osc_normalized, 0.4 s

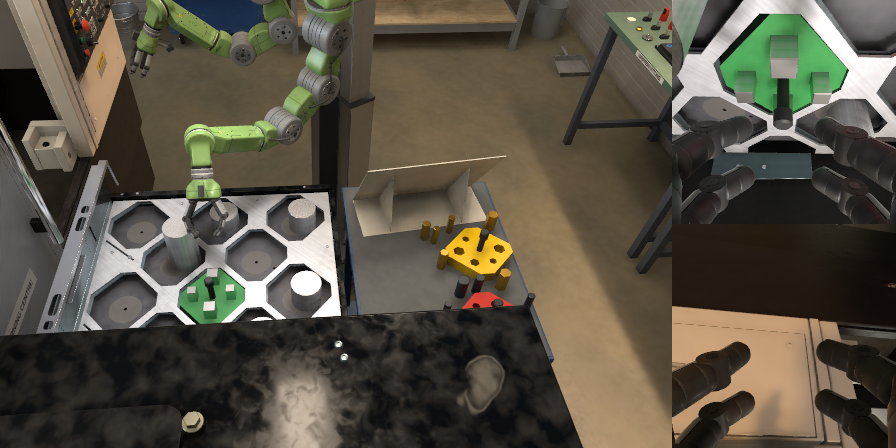R 509 -402 215, 48 -17 -86, 35 94 0, 41, tips 18 -28 146, 18 29 146, -18 28 146, -18 -28 146. L 630 417 159, 31 55 -77, -87 49 1, 38, tips 19 26 147, 18 -28 146, -18 -27 147, -18 27 146. Base. Camera 928 1448 1302, -40 -55 -73, -83 56 2

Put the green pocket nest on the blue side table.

[0.001, 0.000, 0.000, 0.000, 0.000, 0.000, 0.35, 0.000, 0.000, 0.000, 0.000, 0.000, 0.000, 0.000, 0.000, 0.000, 0.000, 0.000, 0.000, 0.201, 0.355, -0.336, 0.000, 0.000, 0.000, 0.60, 0.000, -0.020, 0.000, 0.000, 0.017, 0.000, 0.000, 0.025, 0.000, 0.000, -0.013, 0.000, 0.000, 0.000, 0.000]
